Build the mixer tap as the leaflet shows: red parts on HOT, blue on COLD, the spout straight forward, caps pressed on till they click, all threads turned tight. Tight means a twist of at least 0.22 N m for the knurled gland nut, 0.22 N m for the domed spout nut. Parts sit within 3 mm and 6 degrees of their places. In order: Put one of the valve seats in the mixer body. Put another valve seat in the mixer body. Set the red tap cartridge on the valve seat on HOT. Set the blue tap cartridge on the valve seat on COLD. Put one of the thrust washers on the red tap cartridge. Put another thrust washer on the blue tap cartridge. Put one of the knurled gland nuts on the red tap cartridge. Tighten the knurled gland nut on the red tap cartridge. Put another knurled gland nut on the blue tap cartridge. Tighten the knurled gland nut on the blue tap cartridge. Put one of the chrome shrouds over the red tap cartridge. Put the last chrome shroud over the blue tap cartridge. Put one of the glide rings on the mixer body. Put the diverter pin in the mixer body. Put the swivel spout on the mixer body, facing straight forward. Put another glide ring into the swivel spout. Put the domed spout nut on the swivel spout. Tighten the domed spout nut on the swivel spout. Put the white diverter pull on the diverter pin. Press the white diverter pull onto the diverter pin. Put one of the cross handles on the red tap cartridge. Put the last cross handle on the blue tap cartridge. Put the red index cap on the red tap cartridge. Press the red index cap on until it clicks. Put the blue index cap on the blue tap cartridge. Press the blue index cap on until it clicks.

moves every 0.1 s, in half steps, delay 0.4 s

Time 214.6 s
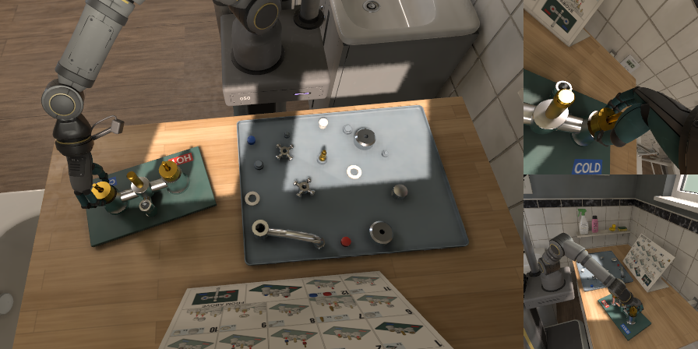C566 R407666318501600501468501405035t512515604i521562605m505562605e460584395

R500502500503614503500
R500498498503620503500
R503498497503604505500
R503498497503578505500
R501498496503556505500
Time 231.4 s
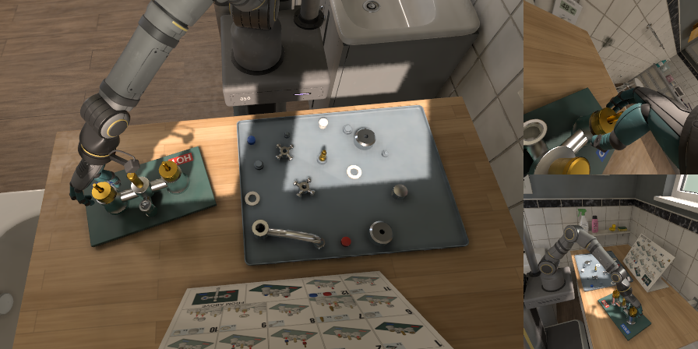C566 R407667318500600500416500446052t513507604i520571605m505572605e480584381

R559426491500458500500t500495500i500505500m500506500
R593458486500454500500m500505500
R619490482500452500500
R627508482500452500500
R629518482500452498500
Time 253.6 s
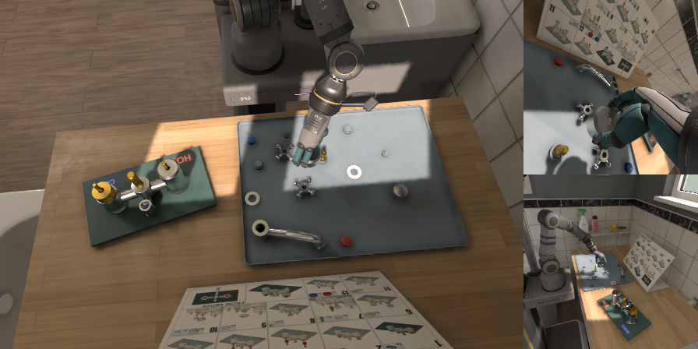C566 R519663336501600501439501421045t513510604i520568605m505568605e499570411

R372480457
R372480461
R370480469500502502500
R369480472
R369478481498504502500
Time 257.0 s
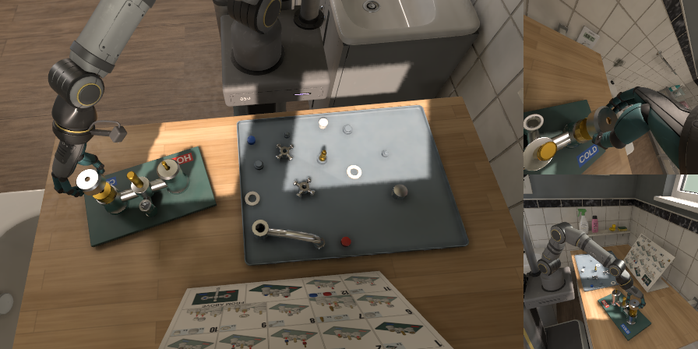C566 R407652318500600500433501425045t513510604i520568605m505568605e471579395

R500514500
R500512500
R500512498
R500512498
R500514500
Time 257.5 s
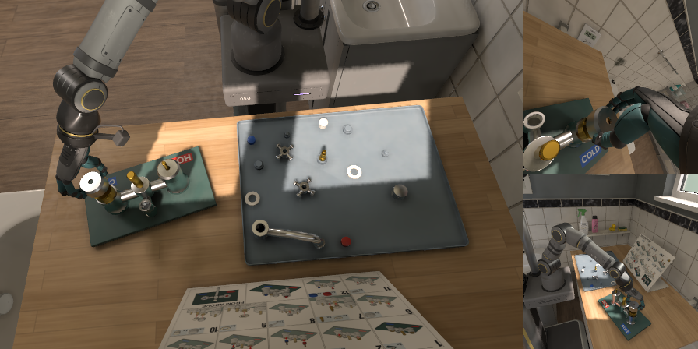C566 R407655318500600500434501425045t513510604i520568605m505568605e470579394

R500514500
R500514500
R500514500
R500512500
R500512500
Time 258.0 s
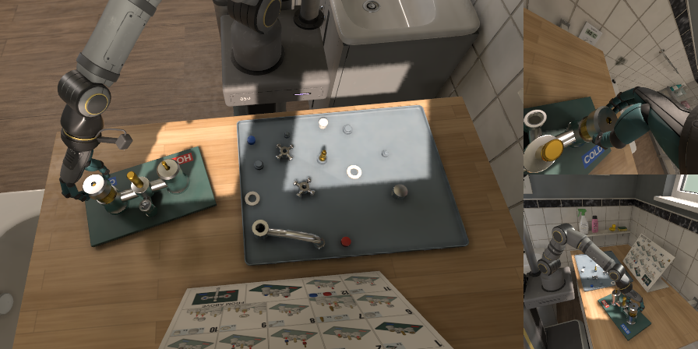C566 R407658318500600500434500425045t513510604i520568605m505568605e470580394

R500512498
R500514498
R500514500
R500514500
R500512500
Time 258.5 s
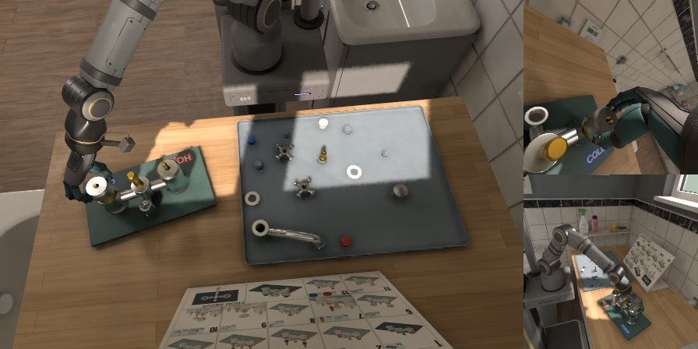C566 R407661318500600500434501425045t513510604i520568605m505568605e469581393

R500510498
R500508500
R500506500
R500506500
R500506500
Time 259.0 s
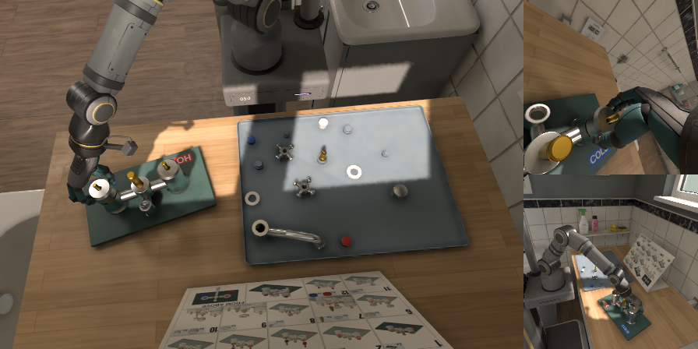C566 R407664318500600500434500425045t513510604i520568605m505568605e468581392

R500506500
R500508500
hold
R500500498500500500500
hold
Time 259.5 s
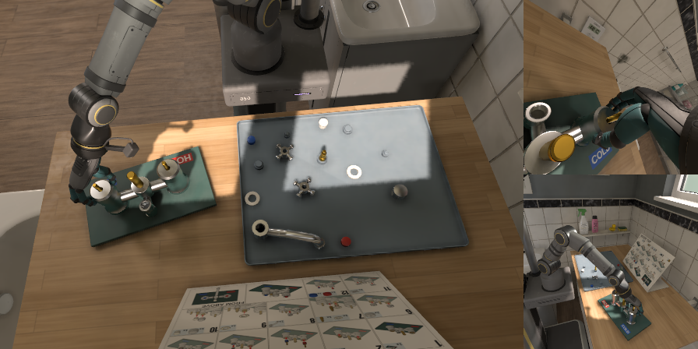C566 R407666318500600500433500425045t513510604i520568605m505568605e468582392

hold
R500500500
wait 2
Rt500516498i499492499m500492499
Rt500506500i500497500m500497500
Rt500499500i500501500m500501500
Rt500499500i500501500m500501500
Rt500499500i500502500m500502500
Rt500498500i500502500m500502500
Rt500494500i500506500m500506500
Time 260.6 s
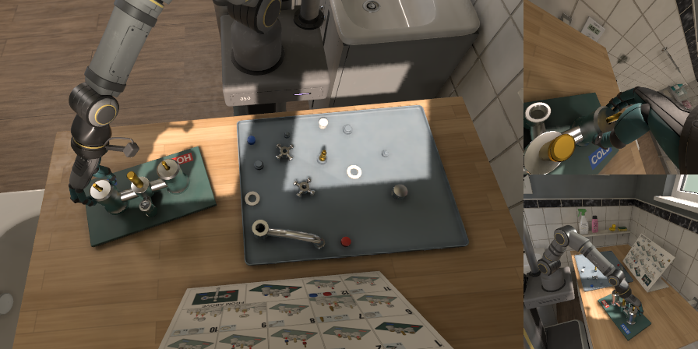C566 R407665318500600500433500425046t512509605i520568605m505568606e468582392

hold
Rt500497500
R500498498m500501500
R500482498
R500466500
R500456500
R500460500
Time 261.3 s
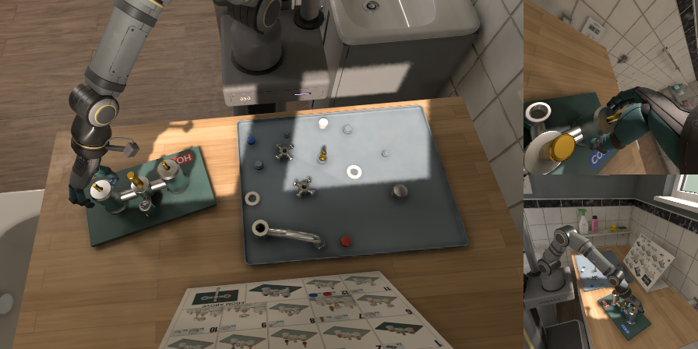C566 R407665318500600500433500425060t512503605i520575605m505575606e468582392

R500472498
hold
R500498500
hold
hold
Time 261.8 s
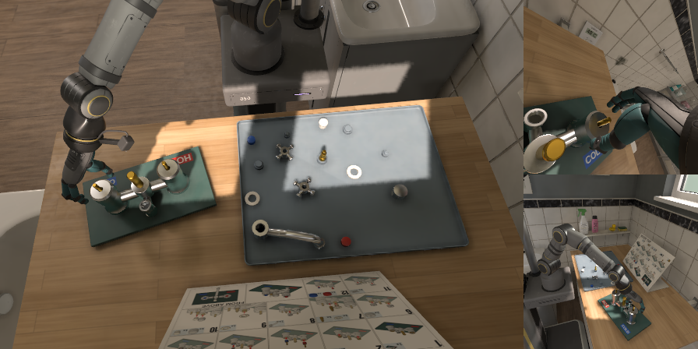C566 R407658318500600500433500425060t512503605i520575605m505575606e470580394

Ri499501500m500499500
Rt500497500i498504500m500489497
Rt500492500i495509500m499471483
Rt500488499i494512499m500465468
Rt501489498i495509498m500474465
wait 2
Rt500499500m500499495
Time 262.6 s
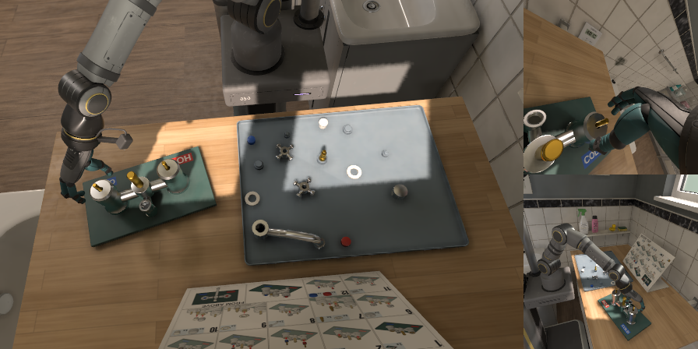C566 R407658318500600500433500425058t512498605i517582606m504554596e470580394

Rm500500496
hold
hold
hold
hold
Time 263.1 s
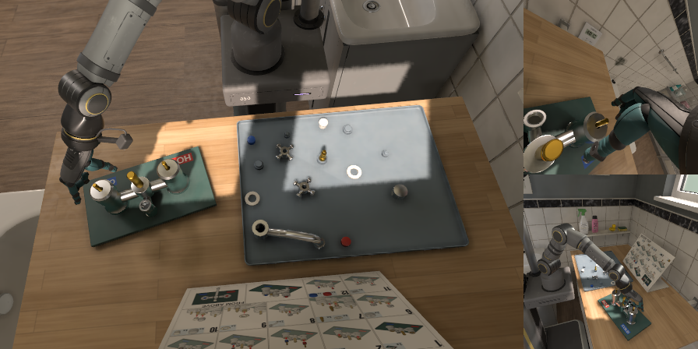C566 R407658318500600500433500425060t513489603i513586605m505536565e470580394

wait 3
R500478500t500508501i499495500
R500454500500496498500t500512497i499489493
R500420500497490495500t500514491i500489491
R506402499496486491500t500512487i501492488
R537414500494482488500t500510489i501493490
R571446502495480487500t500502499i500499500
R600494504495478487500t500506499i500494498m501500498
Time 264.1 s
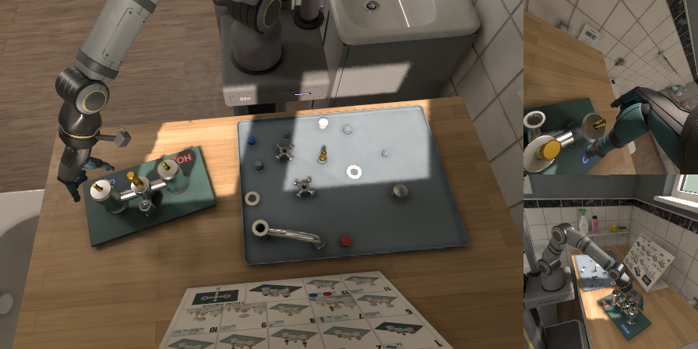C566 R407653318501600500434500425045t513499603i512576605m505536563e471578396

R610532504495478487500t500503498i500498497m501500500
R614554503497478487500t500501497i500498496
R614562503497478487500t500501498i500500498
R614562503495478487500
R614562505495478487500i500499500
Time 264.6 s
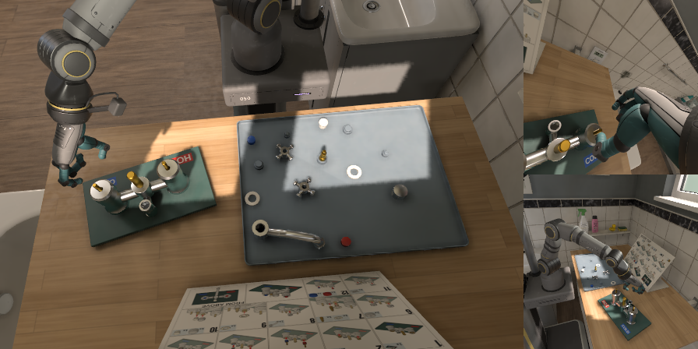C566 R420641319510599496446502416029t513511593i513567594m505536562e476574404

R614562505495478487500
R614562503495478487500
R614562503495478487500
R614560503495478487500
R614560503495478487500
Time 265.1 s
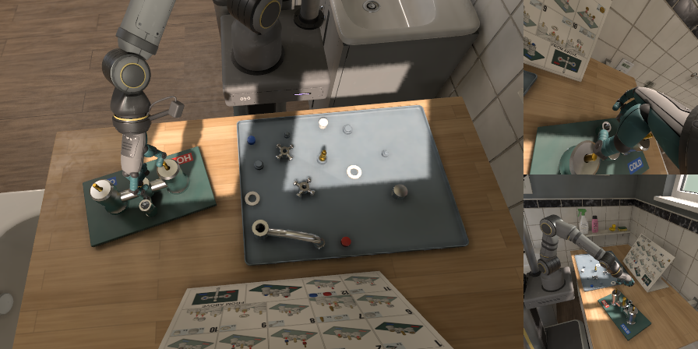C566 R446654320520598495462503408026t513513591i513566591m506536563e480572407

R612562503495480487500
R602566503495480487500e442522477
R587566503496482489500e427532471
R557560503496484491500e433536469
R531552501497490493500e456532469
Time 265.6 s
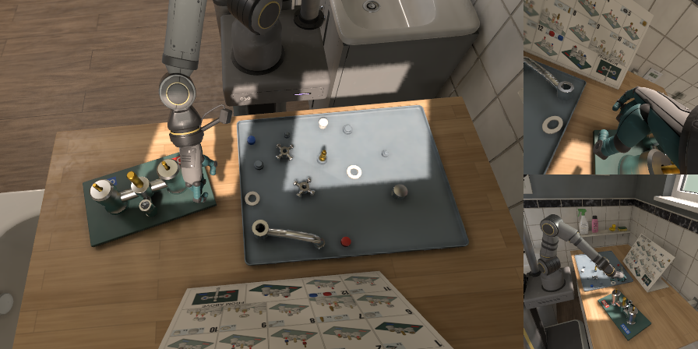C566 R472668320530595495478502402026t513513591i513566591m506536563e478573405

R510534500e476520478
Re491508488
hold
hold
hold
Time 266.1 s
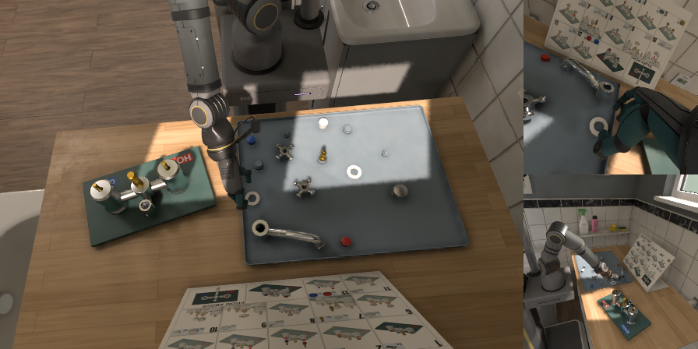C566 R487681321537593497489501401026t513513591i513566591m506536563e467578399

R500500498
R503502497
R505506495
R506508493500498500500
R506508493
R503508495
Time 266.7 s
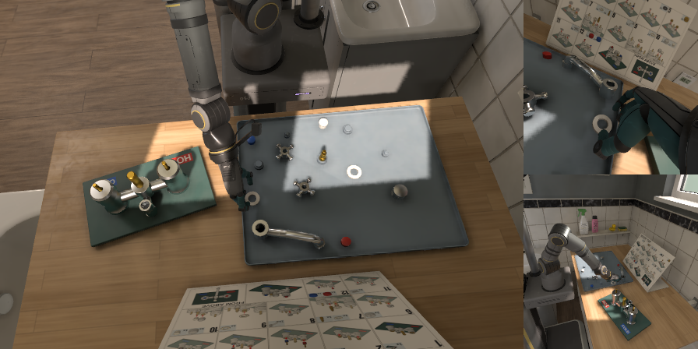C566 R488683321537593496489500401026t513513591i513566591m506536563e466579398

R503508497
R500510498
R500510500
R500510500
R500510500
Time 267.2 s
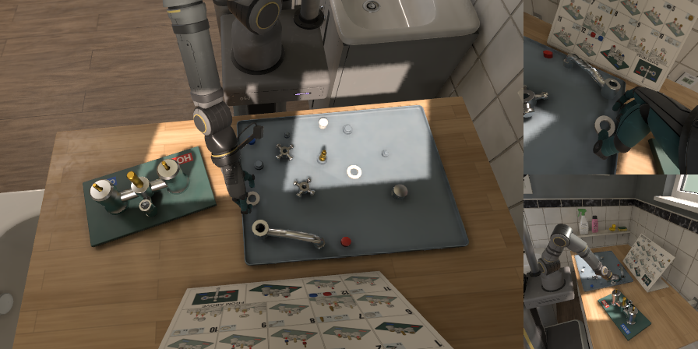C566 R489685320538593497490500400026t513513591i513566591m506536563e466581395

R500510500
R498510500
R498508500
R498508498
R500506498
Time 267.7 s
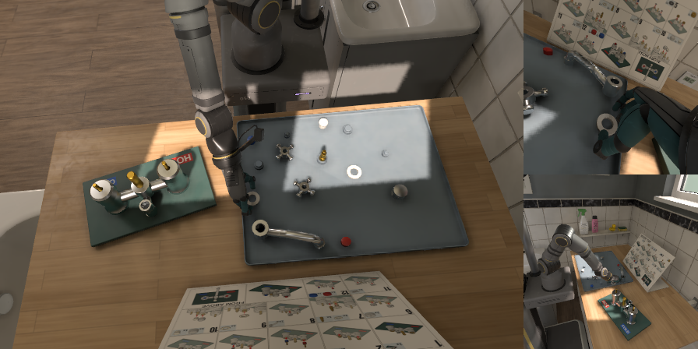C566 R489687320538593497490500400026t513513591i513566591m506536563e467581393

R500506500
R500506500
R500500500m499500500
hold
Rm499500499
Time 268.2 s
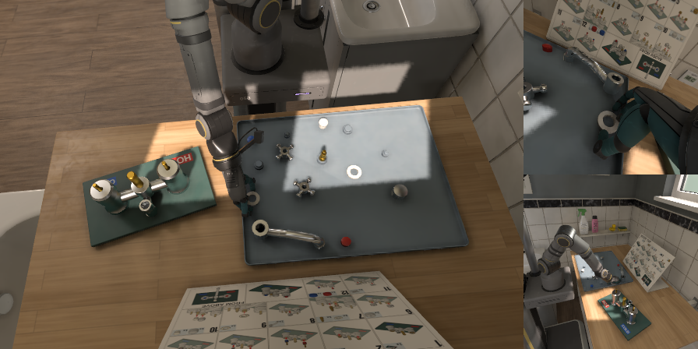C566 R489689319537593497490500400026t513513590i513566591m506536563e467582392

hold
Rt500499500
Rm501500500
hold
Ri500500501
Rt500501500i500498500
Rt500504500i500495500
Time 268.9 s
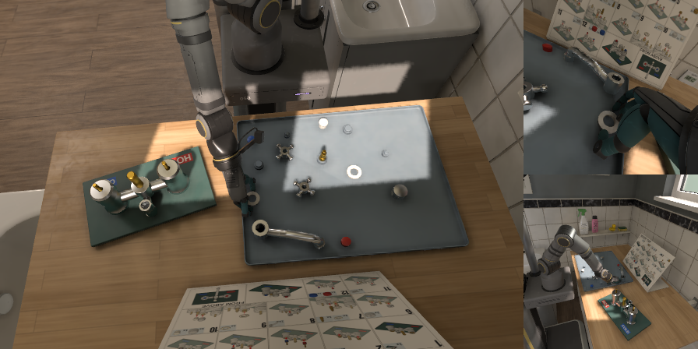C566 R489689320537593497490500400026t513513590i513566591m506536562e467582392

hold
Rt500504500i500495500
Ri501495500
Rt500498500i500499500
Rt500499500i500498499
Rt500502500i500498499m500500498
Rm500500497
Rt500504499i500496499
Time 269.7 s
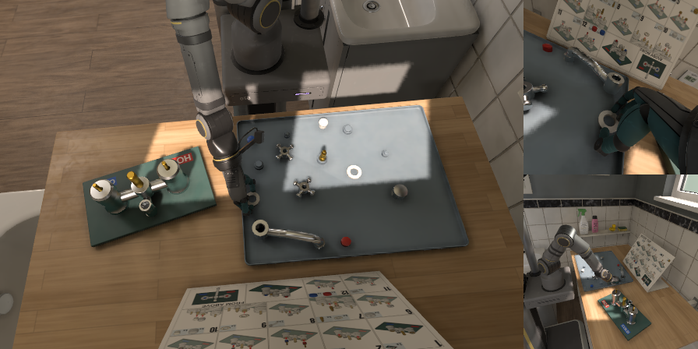C566 R489689320537593497490500400020t513516591i514560592m506536562e467582392

Rt500504499m500500497
hold
Rt500504499i501495499m500500497
Rt500502499i501496499
Rt500503499
R500488500t500502499m500501499
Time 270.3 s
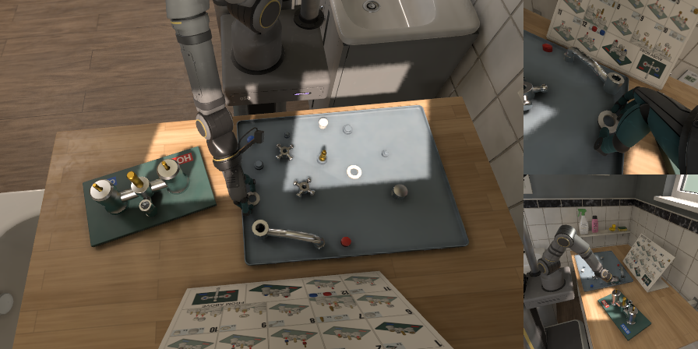C566 R489689320537593497490500400019t514517591i514560591m506537558e467582392

R498474500500502500500
R492450500500510500500i500496499
R484434500500518500500
R462422504500528500500e519464570
R436420504500534500500e534464569
R410426506500538500500m500500501e551466557
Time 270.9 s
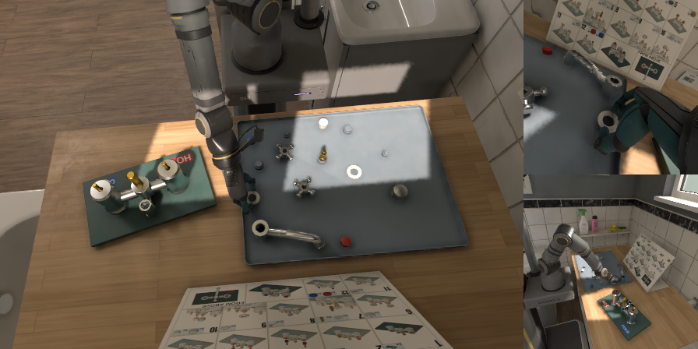C566 R489684320537593496488500401019t514517591i514560591m506537555e468580395

R398434508500540500500t500503499i501495499
R392440508502540500500i501494499m500500499
R388442507502540500500t499504498i501494498m500500498
R386444507500540500500t499503499
R388444507500542500500t499502499i500496498
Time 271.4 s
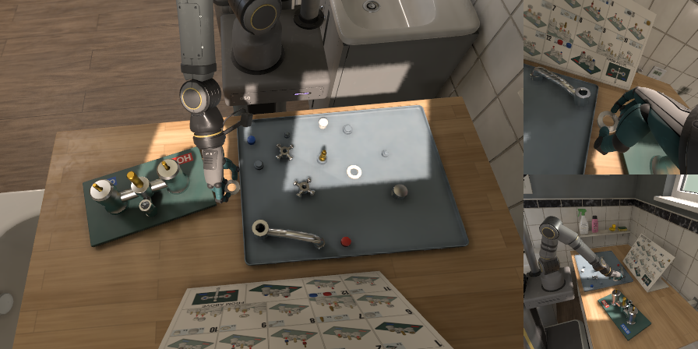C566 R474668321535593486464500407019t514517591i514560592m506537556e477572408

R388444507500542500500
R388444507500540500500m500500501
R386450507500540500500
R390460506500540500500t500503498i501495498
R411496504500536500500t500501499i501496499
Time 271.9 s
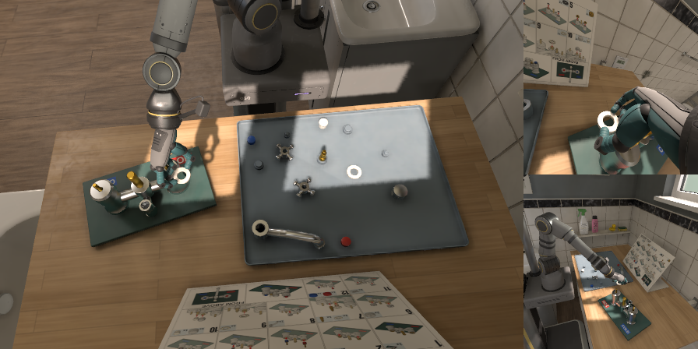C566 R449655322529593476437500423019t514517591i514560592m506537554e483570412

R438532504500532500500t500502499i501495499
R467550503500522500500t500503499
R487548501502516502500t499502499m500500499
R498530500i500496498
Rm500499500
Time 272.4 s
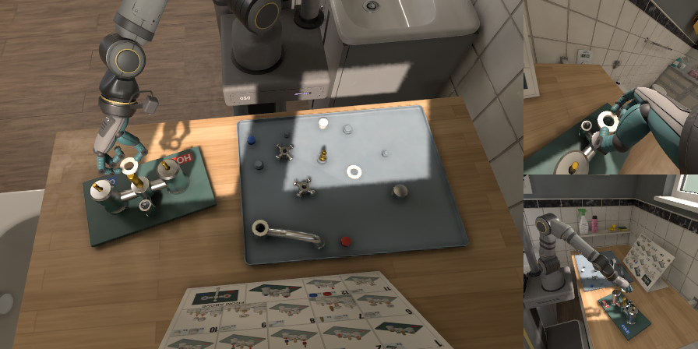C566 R427650324522593469417501444019t514517591i514560592m506537555e479571410

R500504500m500500501
hold
hold
hold
R500502500
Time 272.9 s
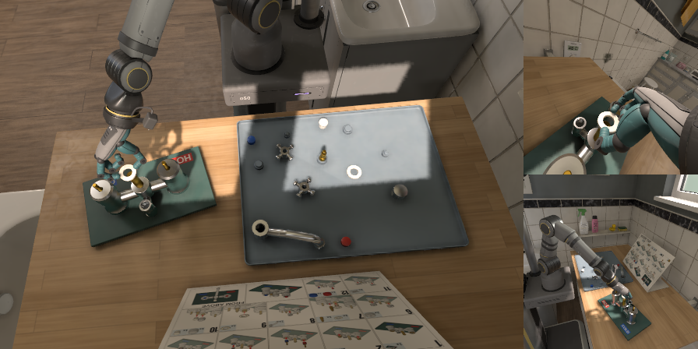C566 R425656324519593468414500450019t513517591i514560592m506537555e478572407

R500506500
R500508500
R500510498
R500512498
R500512498
R500512500
R500510500
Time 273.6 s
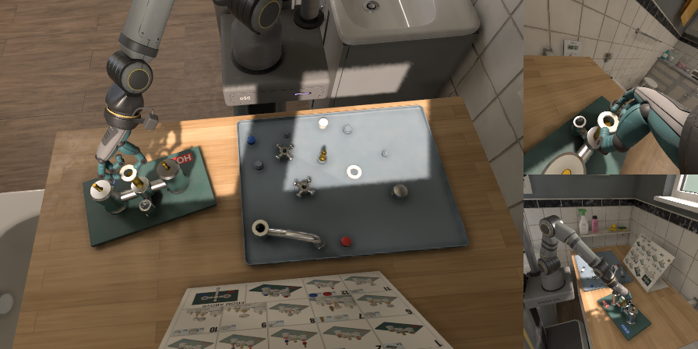C566 R425658324519593468414500450019t513517591i514560592m506537555e477572406

R500512500
R500512498
R500512498
R500512498
R498512500
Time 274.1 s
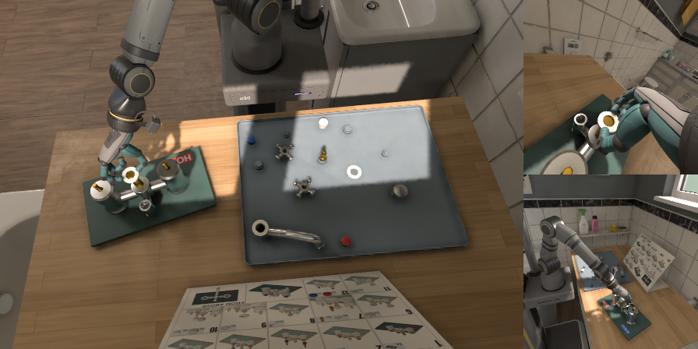C566 R425660324519593468414500449019t513517591i514560592m506537555e476573406

R498512500
hold
hold
hold
Rt500501499i501497499
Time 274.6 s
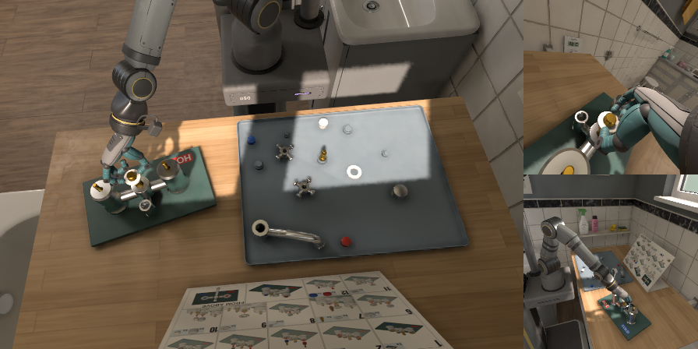C566 R425663324519593468414500450019t513517591i514560592m506537555e475573405

Ri500499500
Rt500499500i500501500
hold
Rt500497500i500502500
Rt499495500i499506500m500499503
Rt499496500m500499504
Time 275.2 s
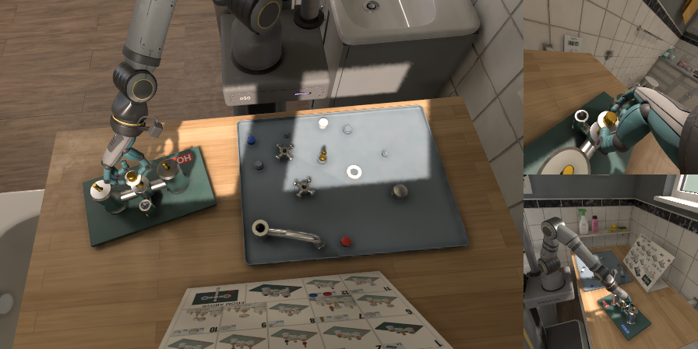C566 R425664324519593468414500450019t514517591i514560592m506537555e474574404

Rt500498500m500500505
R500498500m500500504
R500486500
R500472498
R500462498
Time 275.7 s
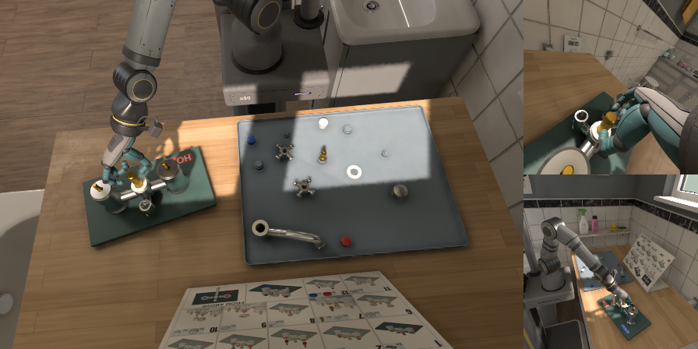C566 R425664324519593468414500450026t513513591i513566592m506536559e474574405

R500464498m500500501
R500476500
hold
hold
hold
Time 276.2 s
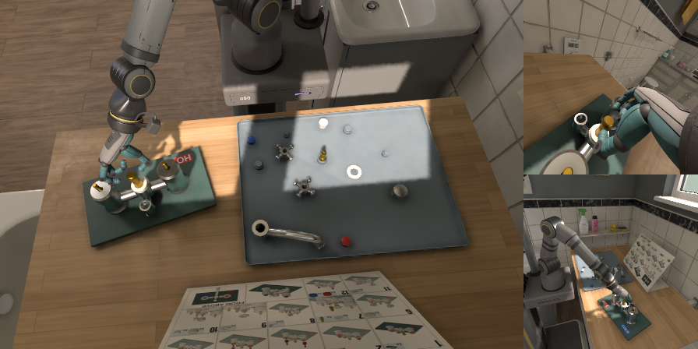C566 R425659324519593468414500450027t513512591i513566592m506536562e477572406

hold
Rt500499503i500502504m499500503
Rt501493510i502510511m499504519
Rt501485512i503517512m499523536
Rt501480509i505518508m500544538
Rt501485504i505509503m499547523
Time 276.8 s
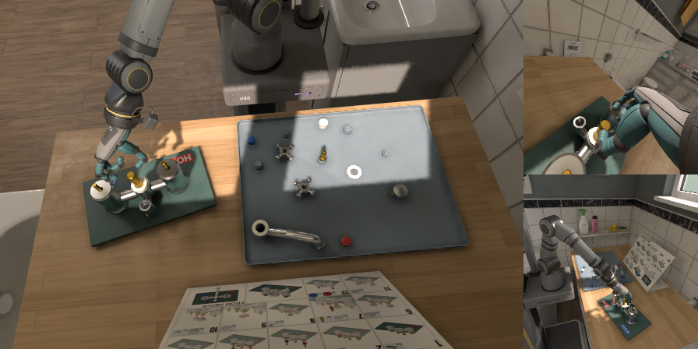C566 R425657324519593468414500450027t513512591i513567593m505536563e478572407

Rt499491500i504504500m502531506
Ri503502500m501516500
hold
Rt499499500
hold
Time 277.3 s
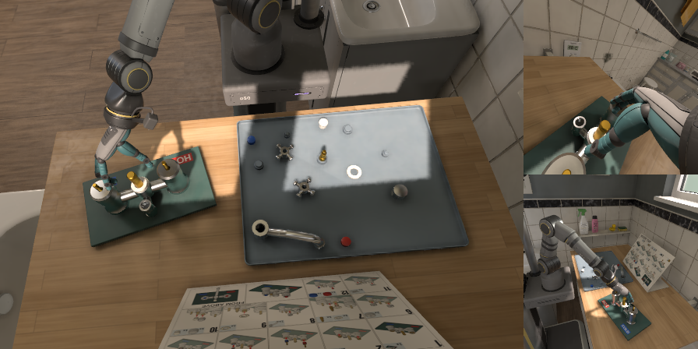C566 R425657324519593468414500450081t515491604i519587605m504583605e478572407

hold
hold
R503480497t500504501i500496501m500496500
R512462491500498500500t500509502i500490501m500491500
R541460474503494503500t500511501i500489500m500488500
R569474456505490505500t500513500m500488500
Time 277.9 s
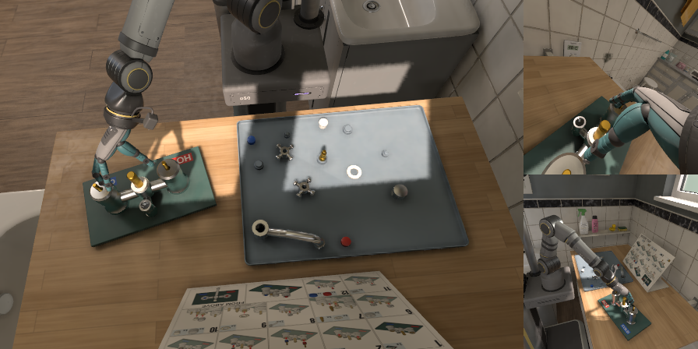C566 R425657324519593468414500450081t513489603i520588605m505589605e478572407

R593494441506486508500t500510500i500493499m500488500
R605510436506486508500t499510500i500490500m500488500
R611520435508486508500t500512500i500488500m500488500
R613522437508486508500t500511500i500488500m500488500
R617522446508486508500t500510500m500495500
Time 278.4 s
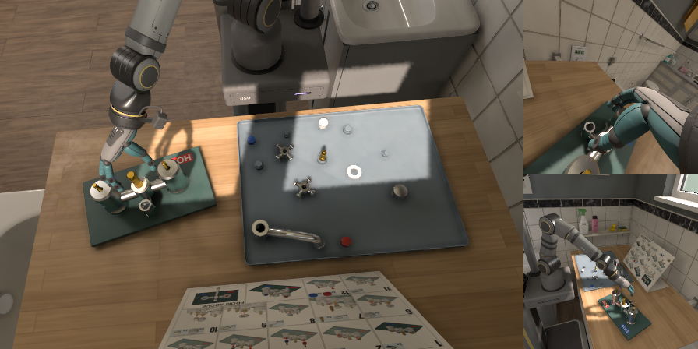C566 R435651317518594471416499445057t513504605i520574605m505574605e483571406

R620522457506486508500t500508500i500494500m500495500
R624524477506484508500t500504500i500496500m500496500e526504485
R624524495506484508500t500501500i500498500m500499500
R621522519507486506500t500505499i500496499m500496499
R619520537507486506500t500502500i500499500m500499500
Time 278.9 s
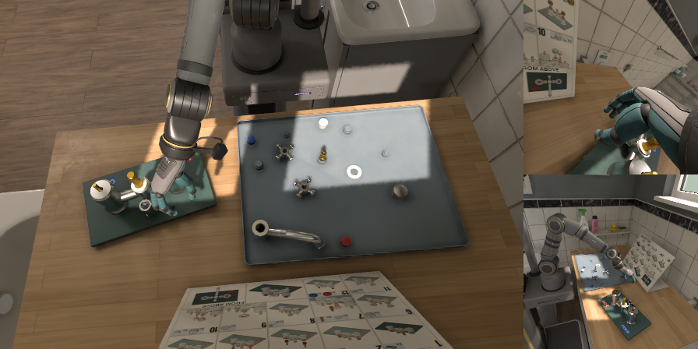C566 R461656305515597479423498436029t513519605i520559606m505560606e490573399

R612518556508486508500t500501500
R607518569508484508500
R602516576508484508500
R599516580509486506500
R596516581509486506500
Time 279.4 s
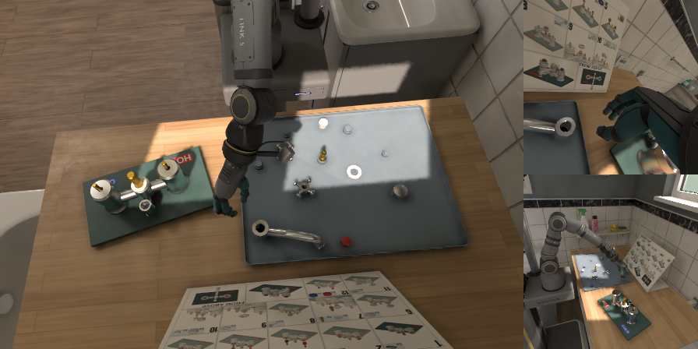C566 R488661309511598486431497427021t513523605i520556605m505557605e495572402

R596516581508486508500
R596516581508484508500
R597516579510484508500
R593516576511486507500
R585518570509488506500
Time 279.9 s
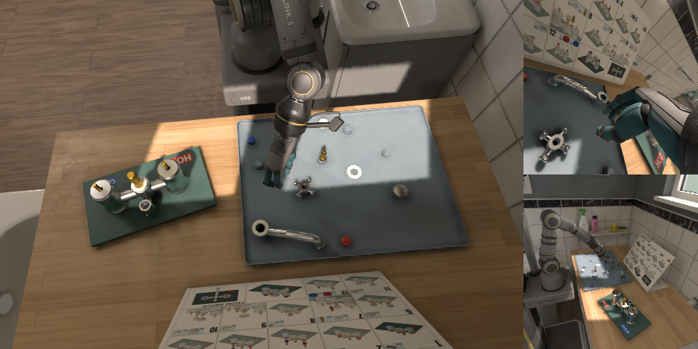C566 R510664327506600493440498420022t513522605i520556606m505557605e498570410

R562522553507490504500
R538526533
R517520514502496500500
R505512503
hold
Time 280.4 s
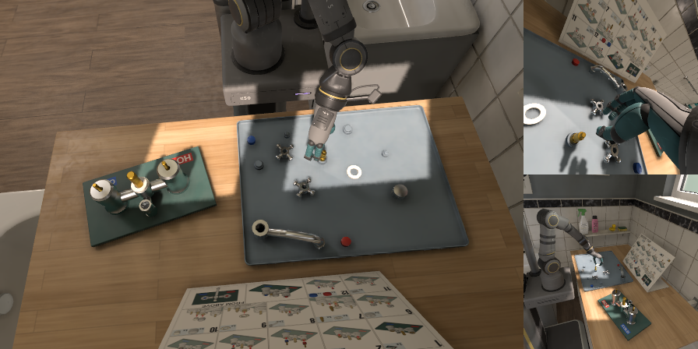C566 R530668344501600499449499414022t513522605i520556606m505557605e501570412

hold
hold
hold
hold
R498498498
hold
